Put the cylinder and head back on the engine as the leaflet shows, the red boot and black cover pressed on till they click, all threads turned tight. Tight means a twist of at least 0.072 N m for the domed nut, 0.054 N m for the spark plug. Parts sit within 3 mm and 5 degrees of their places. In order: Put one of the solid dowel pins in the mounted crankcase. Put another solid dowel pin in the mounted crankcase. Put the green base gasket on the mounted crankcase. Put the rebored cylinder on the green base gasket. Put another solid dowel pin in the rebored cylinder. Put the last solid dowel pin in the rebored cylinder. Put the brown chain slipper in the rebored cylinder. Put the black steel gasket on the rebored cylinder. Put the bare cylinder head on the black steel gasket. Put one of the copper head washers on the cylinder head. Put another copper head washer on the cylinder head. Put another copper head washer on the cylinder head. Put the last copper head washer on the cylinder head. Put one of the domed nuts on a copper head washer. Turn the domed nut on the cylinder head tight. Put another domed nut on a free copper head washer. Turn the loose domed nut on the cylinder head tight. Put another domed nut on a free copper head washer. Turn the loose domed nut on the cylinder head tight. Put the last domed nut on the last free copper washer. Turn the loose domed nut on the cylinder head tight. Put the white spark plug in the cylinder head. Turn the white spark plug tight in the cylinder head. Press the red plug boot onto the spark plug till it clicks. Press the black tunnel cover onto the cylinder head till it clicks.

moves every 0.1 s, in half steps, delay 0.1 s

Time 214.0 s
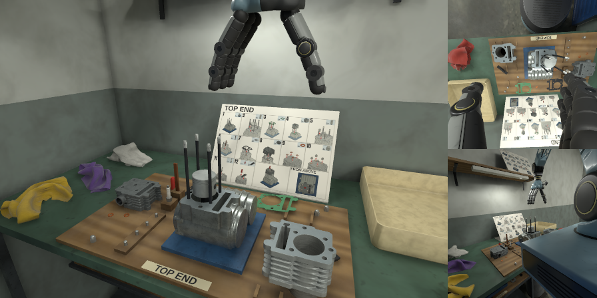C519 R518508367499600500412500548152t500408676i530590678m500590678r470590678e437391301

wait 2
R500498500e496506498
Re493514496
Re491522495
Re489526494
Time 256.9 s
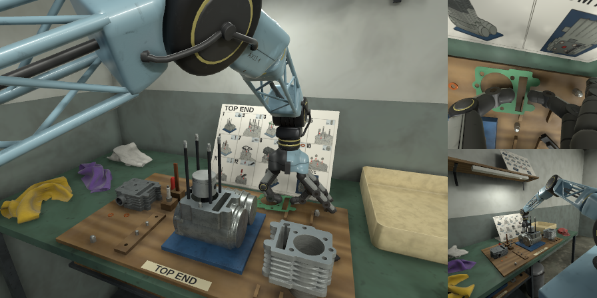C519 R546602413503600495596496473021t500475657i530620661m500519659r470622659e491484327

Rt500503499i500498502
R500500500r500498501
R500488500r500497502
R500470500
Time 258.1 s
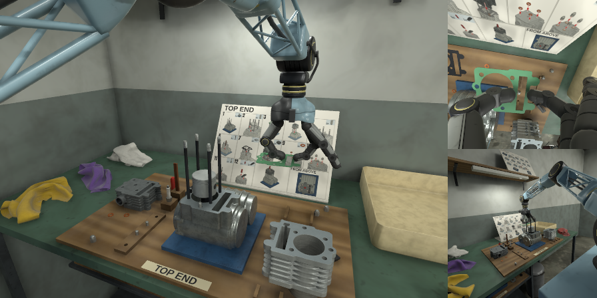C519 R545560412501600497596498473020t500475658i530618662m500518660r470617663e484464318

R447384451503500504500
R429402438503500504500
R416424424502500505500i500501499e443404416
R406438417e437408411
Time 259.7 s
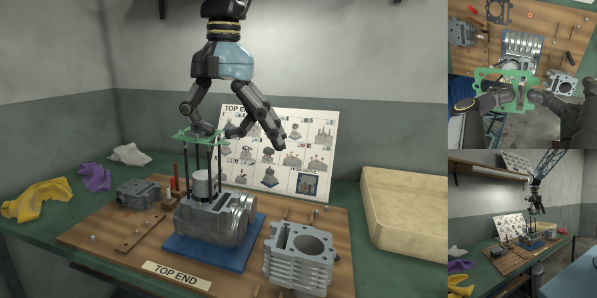C519 R497535370496600501596504474019t500475658i530617663m500518660r470617663e444420279

hold
hold
R504502500500508496500
R510506503498514492500
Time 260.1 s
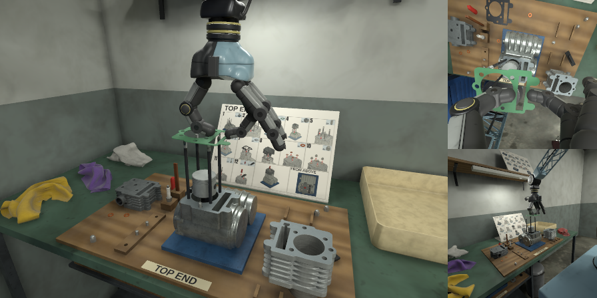C519 R498536370497600501596503472019t500475658i530617663m500518660r470617663e444420280

R508510502
R504514502499504497500
R501516498
R500516500
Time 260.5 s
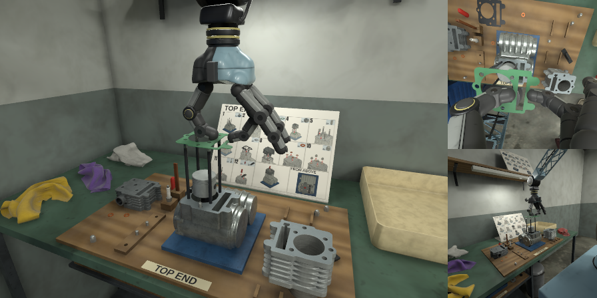C519 R499538370500600500595501467019t500475658i530617663m500518660r470617663e444420281

R500516500
R500516500
R500510500
R500504500
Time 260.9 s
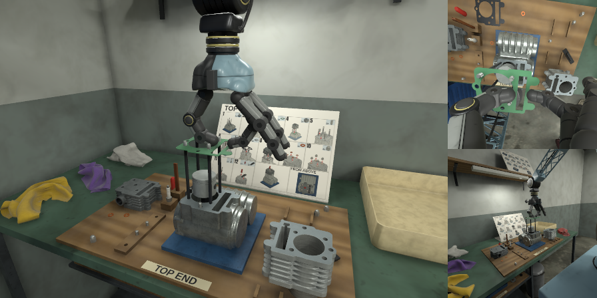C519 R499541370500600500595500467019t500475658i530617663m500518660r470617663e445421282

hold
hold
R500508500
R500518500e513506500
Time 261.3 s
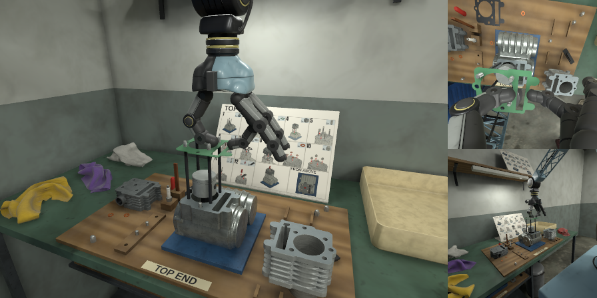C519 R499542370500600501595500467019t500475658i530617663m500518660r470617663e445421282

R502534501e521510503
R502546501e524512506
R502554501e526514510
R500552500e525514509
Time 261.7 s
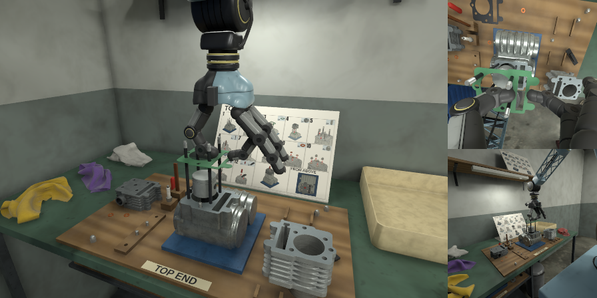C519 R499550370500600500595500468019t500475658i530617663m500518660r470617663e450423283

R501542498
R500528500
R500520500
R502518501
